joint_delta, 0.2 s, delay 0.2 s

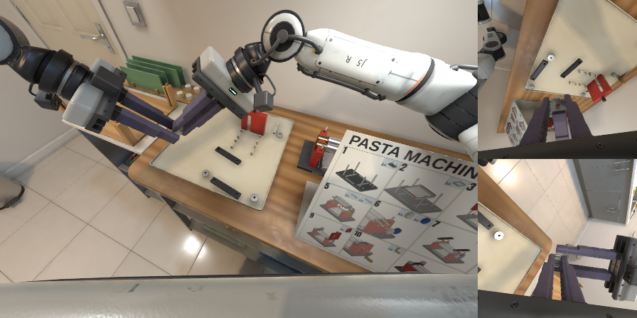R joints 88 24 -79 96 -70 54 -123, 436 124 229, -6 77 -64, -14 63 77, 11. L joints 80 66 -65 115 112 -70 145, 433 149 218, 14 -63 -77, 99 14 7, 29. Torso joints 387. Base. Camera 144 -1 488, 61 -1 -80, -2 -100 0

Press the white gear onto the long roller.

R500500500500500499499489 L499500500500499501499514
